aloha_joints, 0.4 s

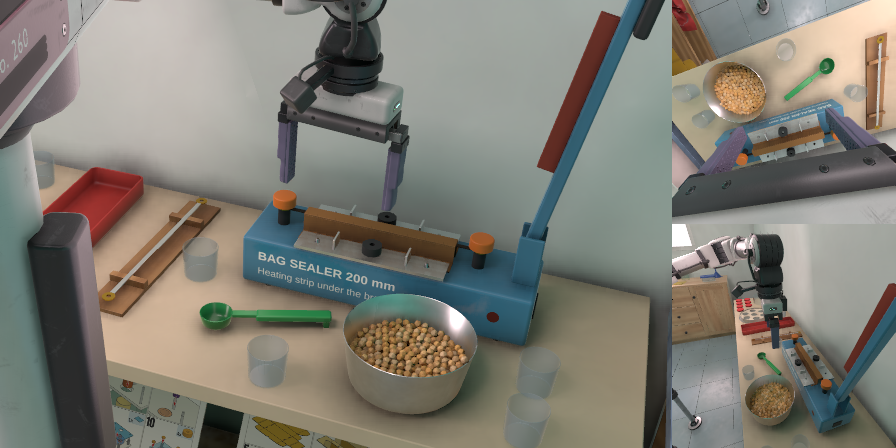R joints -11 104 85 104 -104 -92 106, 600 -328 211, 1 1 -100, 34 94 1, 110. Torso joints 611. Base. Camera -301 -332 710, 85 0 -52, 4 -100 7
[-0.190, 1.809, 1.490, 1.817, -1.817, -1.601, 1.851, 1.00, 0.611, 0.000, 0.000, 0.000]

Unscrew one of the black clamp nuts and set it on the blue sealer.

[-0.192, 1.809, 1.489, 1.818, -1.817, -1.600, 1.852, 1.00, 0.611, -0.001, -0.023, 0.001]
